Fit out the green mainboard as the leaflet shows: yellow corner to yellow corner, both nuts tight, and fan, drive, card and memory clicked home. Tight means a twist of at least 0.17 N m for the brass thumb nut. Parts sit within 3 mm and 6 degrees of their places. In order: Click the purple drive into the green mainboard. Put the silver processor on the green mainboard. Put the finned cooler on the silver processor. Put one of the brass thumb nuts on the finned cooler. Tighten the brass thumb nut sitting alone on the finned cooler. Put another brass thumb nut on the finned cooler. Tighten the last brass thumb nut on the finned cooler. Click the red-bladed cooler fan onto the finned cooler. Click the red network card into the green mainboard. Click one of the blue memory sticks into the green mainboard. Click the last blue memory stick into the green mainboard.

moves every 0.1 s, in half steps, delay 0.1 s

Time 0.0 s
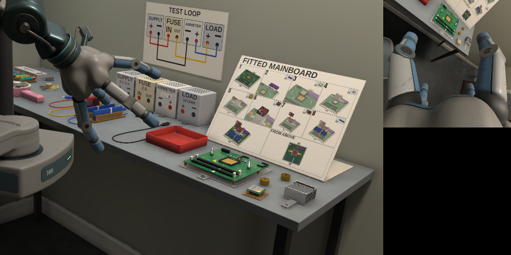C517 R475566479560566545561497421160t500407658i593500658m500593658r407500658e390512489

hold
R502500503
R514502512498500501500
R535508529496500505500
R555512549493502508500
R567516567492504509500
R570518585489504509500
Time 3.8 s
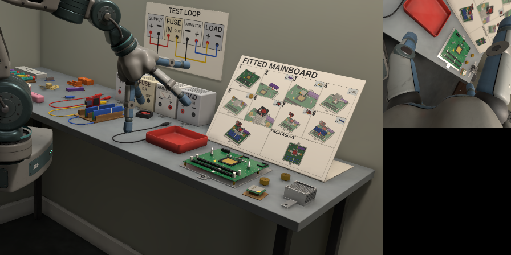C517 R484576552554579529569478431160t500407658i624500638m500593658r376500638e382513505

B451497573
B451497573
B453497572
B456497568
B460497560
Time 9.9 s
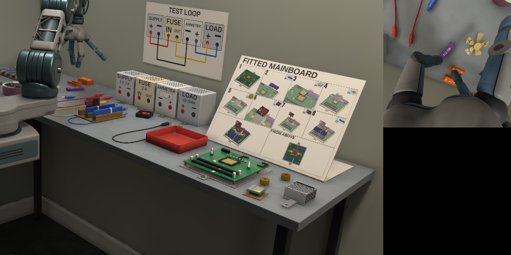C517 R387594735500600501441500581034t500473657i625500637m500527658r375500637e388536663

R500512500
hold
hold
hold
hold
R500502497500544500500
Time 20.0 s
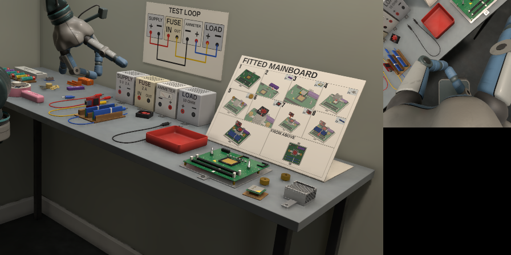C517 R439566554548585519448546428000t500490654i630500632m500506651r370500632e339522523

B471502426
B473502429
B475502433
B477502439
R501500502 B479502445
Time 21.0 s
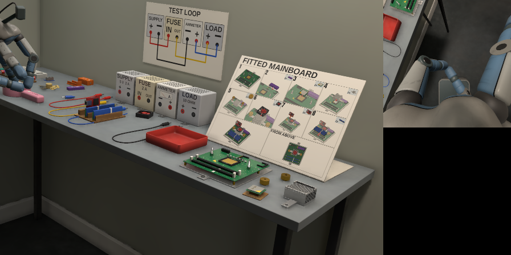C517 R411566508552585498423546455000t500490654i630500632m500506651r370500632e307522520

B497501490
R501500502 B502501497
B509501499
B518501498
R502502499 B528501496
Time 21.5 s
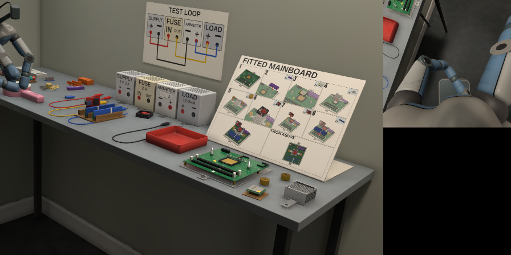C517 R413566507552585498423546456000t500490654i630500632m500506651r370500632e310522519

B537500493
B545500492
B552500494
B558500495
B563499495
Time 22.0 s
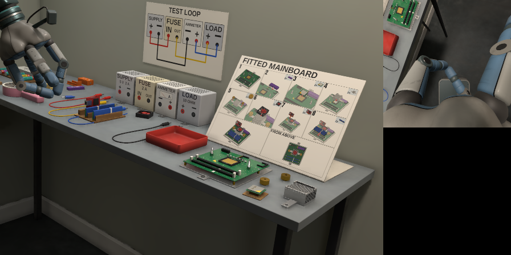C517 R441566498552585497423546456000t500490654i630500632m500506651r370500632e334522512

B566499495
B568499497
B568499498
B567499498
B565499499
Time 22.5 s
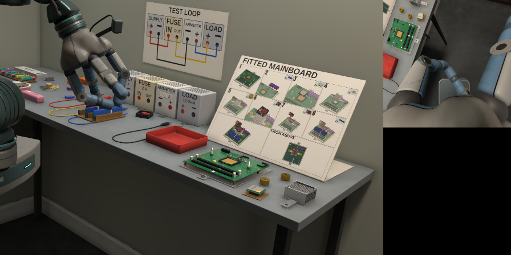C517 R473566488552585497422546457000t500490654i630500632m500506651r370500632e369522502

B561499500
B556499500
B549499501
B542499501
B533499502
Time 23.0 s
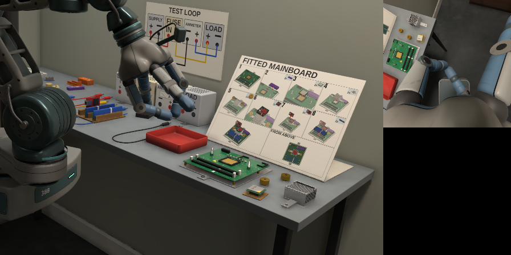C517 R501567479552585497422546457000t500490654i630500632m500506651r370500632e397522493

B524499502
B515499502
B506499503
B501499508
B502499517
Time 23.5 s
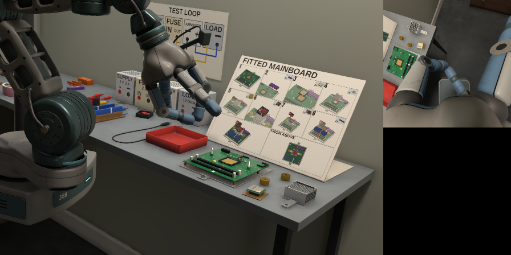C517 R508566478552585497423546456000t500490654i630500632m500506651r370500632e404522491

B504500529
B506500540
R500500503 B507500549
B508500557
R501500502 B509500565
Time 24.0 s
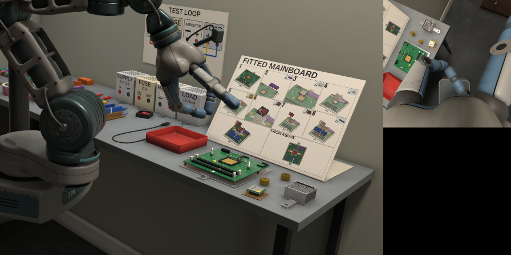C517 R516566495552585505430546445000t500490654i630500632m500506651r370500632e411523492

B510500571
B511500576
B512500580
B512500582
B512500581
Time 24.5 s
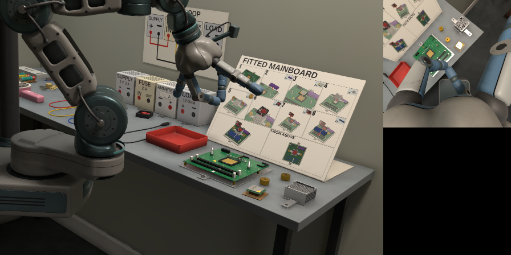C517 R524566531548585521451546426000t500490654i630500632m500506651r370500632e424523495

B512500579
B511500575
B510500571
B509500563
B508500555
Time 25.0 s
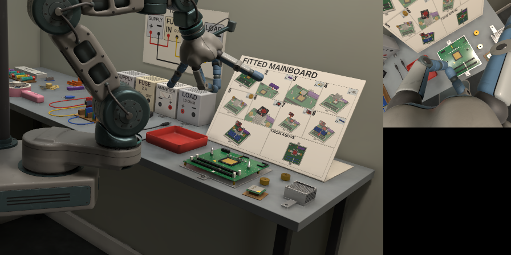C517 R521566562541585532471546416000t500490654i630500632m500506651r370500632e434523502

B507500545
B506500535
R502500499 B504500523
B502500511
R500500497
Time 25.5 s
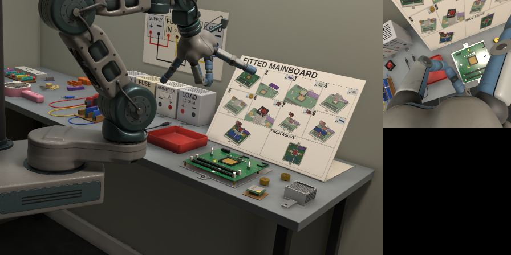C517 R518566573537585536479546413000t500490654i630500632m500506651r370500632e438522506

hold
hold
hold
hold
R504500499497496500500
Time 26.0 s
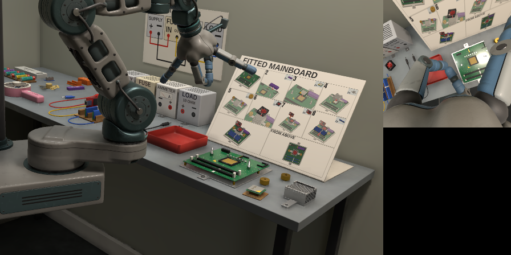C517 R518566573537585536479546414000t500490654i630500632m500506651r370500632e438522506

R523506490488478494500
R542514483477458490500
R551516481470446488500
R548514484469442489500
R542512486469440489500
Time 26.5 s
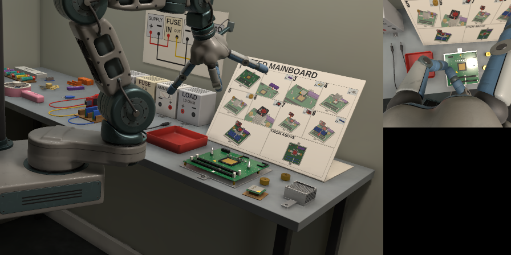C517 R528570569532590531516527405000t500490654i630500632m500506651r370500632e446515511

R539510485470438488500
R537510486471438489500
R536510488471438492500
R534510489472436493500
R533512487475436494500
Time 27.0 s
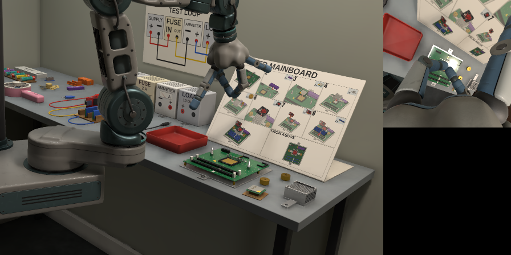C517 R537572565523595523568501427000t500490654i630500632m500506651r370500632e458511517

R533512487476436495500
R533512487476436495500
R531516488478434497500
R530518490480434497500
R530522490482434499500
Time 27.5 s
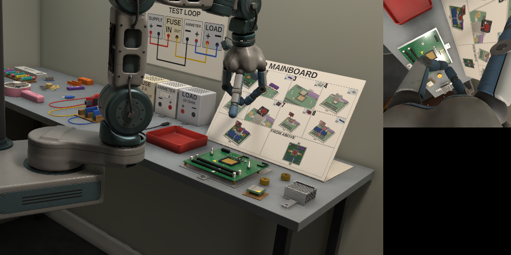C517 R546576562515598515597488480000t500490654i630500632m500506651r370500632e471510522

R528524491482434499500
R526528491481432502500
R522532493482432503500
R521538494485432504500
R516542495486432505500
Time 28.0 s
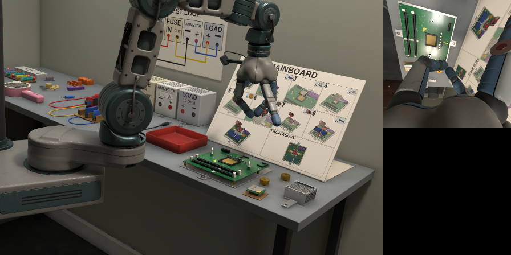C517 R552585559506600506591492542000t500490654i630500632m500506651r370500632e483512526

R512550496488432507500
R507560500490438507500
R503560500494460505500
R500554500496482501500
R500544500
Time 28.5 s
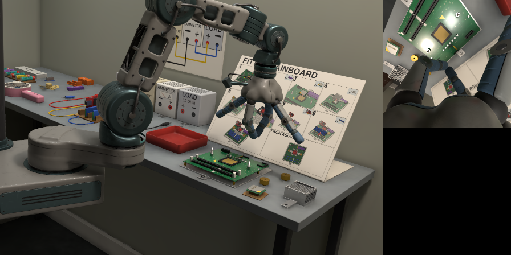C517 R554600559500600499564501577000t500490654i630500632m500506651r370500632e491515530

R500534500
R500520500
hold
hold
hold
R500466500502502499500t500483504i494500506m500521506r506500506
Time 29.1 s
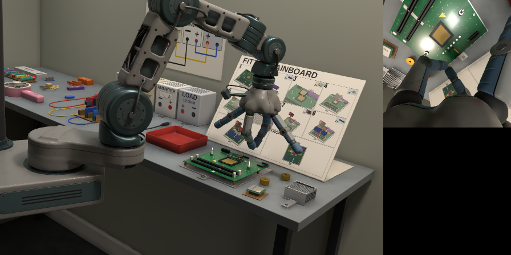C517 R554604559500600499564501577000t500490654i630500632m500506651r370500632e492515531

R498428501505504496500e477490480
R496400501509508488500
R490390503513514480500
R471392518519520478500
R448406535525524476500
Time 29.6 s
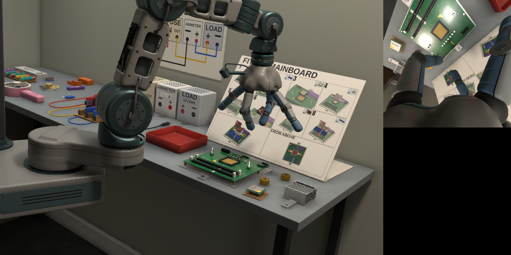C517 R552582560511599506570488571034t500473658i625500637m500526657r375500637e478511523

R428436550528526481500
R410462564531528488500
R405482570532528498500
R404490571530526507500
R405494573528524517500
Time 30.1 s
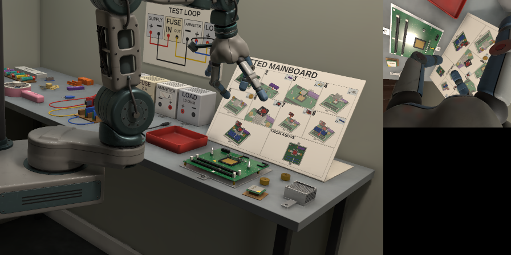C517 R529569577526592529583463542035t500473658i625500637m500527657r375500637e457512512

R405494573529522521500e488508471
R405494573527520522500
R405494570525518519500
R413494567521516514500
R424496558516512511500
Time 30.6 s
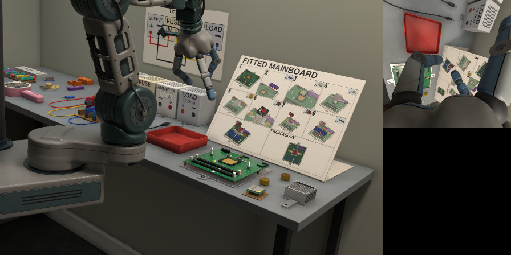C517 R506567594519588544593470519035t500473658i625500637m500527657r375500637e454516506

R438496545510508507500
R453498534508506504500
R473498521
hold
R500500500
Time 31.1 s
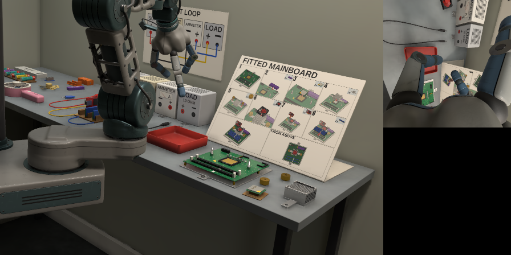C517 R494566604519585549596473511035t500473658i625500637m500527657r375500637e457519504

hold
hold
B499500495
B498500484
B497500470
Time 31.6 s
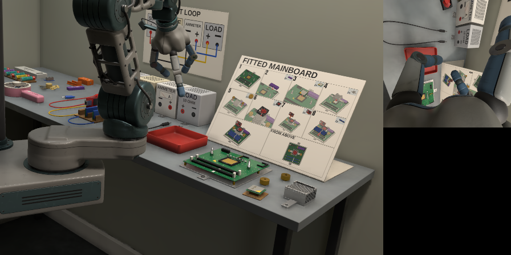C517 R495566603519585549596473510035t500473658i625500637m500527657r375500637e456519504

R503500498 B495500458
B494500449
B493500440
B492501433
R499500498500502500500 B492501428
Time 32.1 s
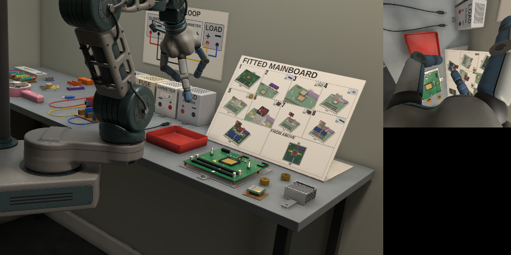C517 R506566585528585545596473493035t500473658i625500637m500527657r375500637e449519494

B491501424
B491501422
R500500500 B491501422
B491501424
B491501428
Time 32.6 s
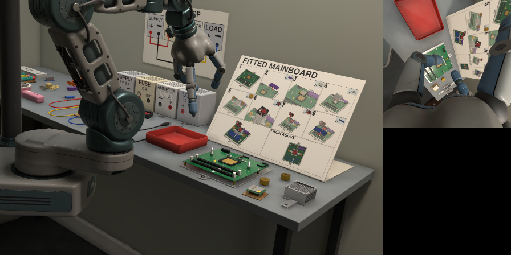C517 R517566554539585535590473465035t500473658i625500637m500527657r375500637e436519483

B492501434
B493501442
B495501451
B496500461
R501500502 B497500472
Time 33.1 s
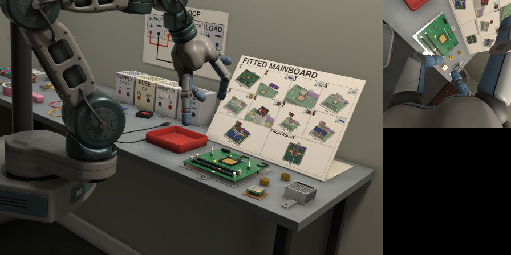C517 R519566529546585525579473445035t500473658i625500637m500527657r375500637e425519478

B498500483
R500500503500498500500 B498500494
B494500500
B486500501
B477500501
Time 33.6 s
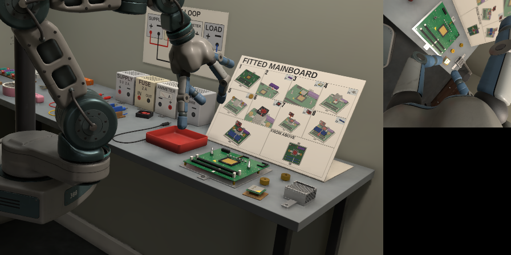C517 R517567525547585523577473443035t500473658i625500637m500527657r375500637e421519478

B468500501
B460500501
B453500500
B447500500
B441500500
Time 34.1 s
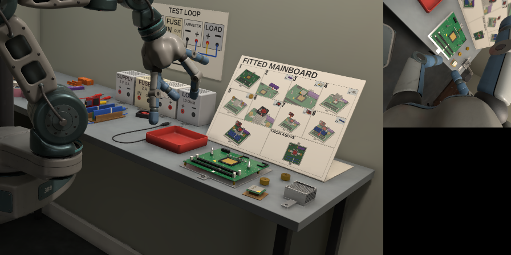C517 R497566529547585523577473443035t500473658i625500637m500527657r375500637e398519483

B437500501
B434500501
B432500500
B430500500
B431500500
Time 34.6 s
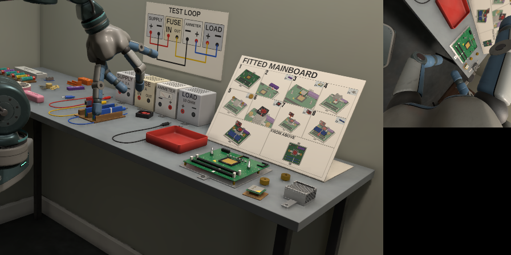C517 R462566537547585524578473443035t500473658i625500637m500527657r375500637e363519491

B432500500
B435500500
B439500500
B444500500
B449500500
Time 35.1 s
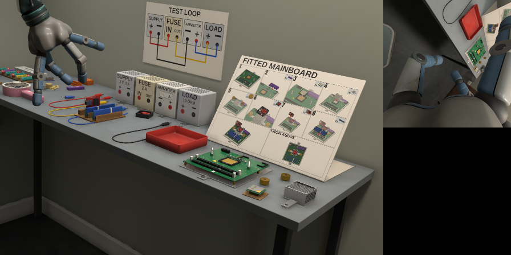C517 R424566545547585523577473443035t500473658i625500637m500527657r375500637e329519498

B456500500
B464500500
B472500500
B480500500
B489500500
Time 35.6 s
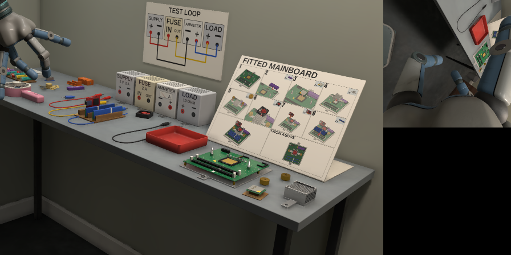C517 R407566549547585523577473443035t500473658i625500637m500527657r375500637e311519502

B497500502
B504500507
B508500516
B512500526
B516501535
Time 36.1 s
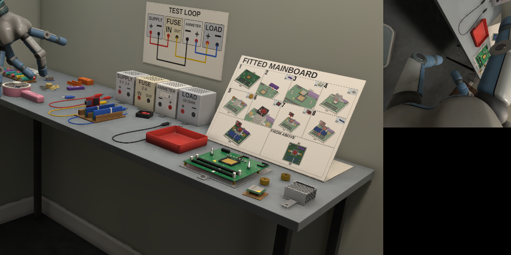C517 R407566553546585525579473445035t500473658i625500637m500527657r375500637e315519503

R501500502 B521501543
B524501550
B527501556
R498500501 B529502563
B532502568
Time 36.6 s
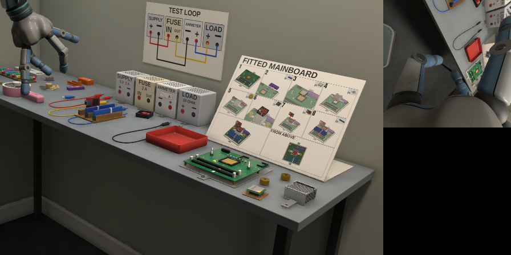C517 R416566576540585534589473463035t500473658i625500637m500527657r375500637e335519507

B535502572
B537503575
R501500502 B537503579
B538503580
B538503579
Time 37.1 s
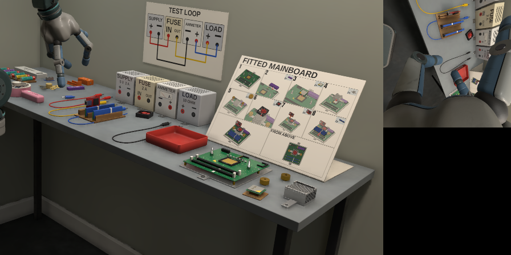C517 R420566610528585544596473491035t500473658i625500637m500527657r375500637e363519521

B538503580
B537503578
B536503575
B535503572
B533503567
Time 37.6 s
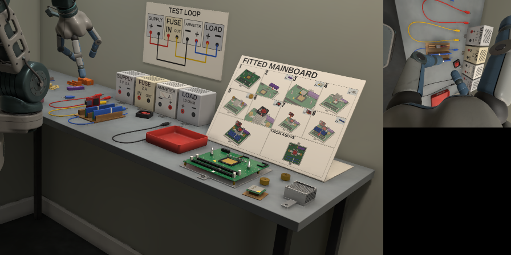C517 R415566641515585550595473517035t500473658i625500637m500527657r375500637e386519542

B530502562
B527502555
B523502549
B520502542
R500500497 B516501533
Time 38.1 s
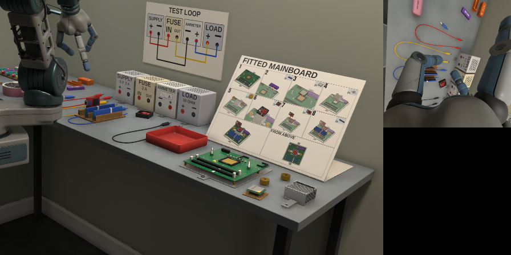C517 R404566667503585552588473539035t500473658i625500637m500527657r375500637e398519561

B512501525
B508501517
R502498499 B504501510
hold
hold
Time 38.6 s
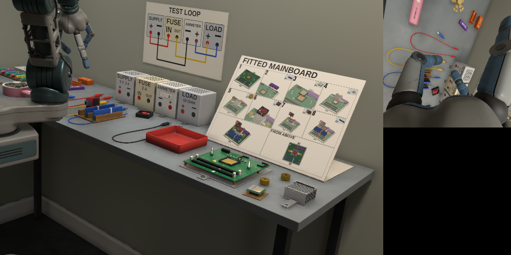C517 R402566672500585552586473543035t500473658i625500637m500527657r375500637e401519566

hold
hold
hold
hold
R492504532495510506500 B500500500
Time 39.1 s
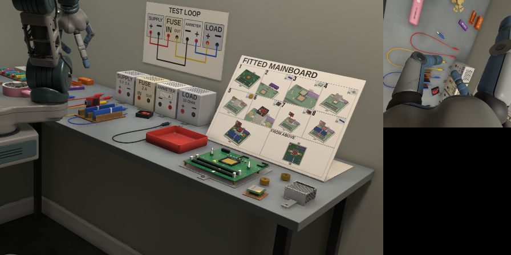C517 R402566672500585553586473543035t500473658i625500637m500527657r375500637e401519566

R481508565490522513500
R472512592485536519500
R470512599481546522500
R471510598480552523500
R473510593479554521500
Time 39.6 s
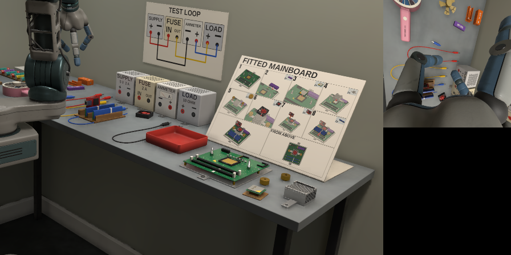C517 R396569691501591541598491519035t500473658i625500637m500527657r375500637e397511596

R476512587479554519500
R476516584479556519500
R476524581479556516500
R477534578480556513500
R478548573479558509500
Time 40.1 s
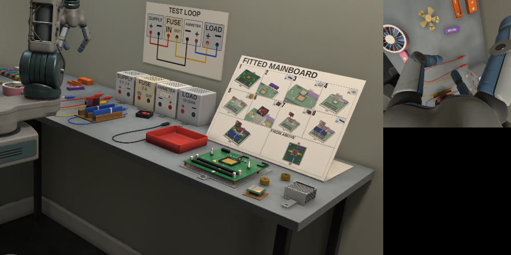C517 R389575715500598518593507463035t500473658i625500637m500527657r375500637e390514631

R480562569479556506500
R484572558481550505500
R488572547485542504500
R491562534491532502500
R491548524494522499500
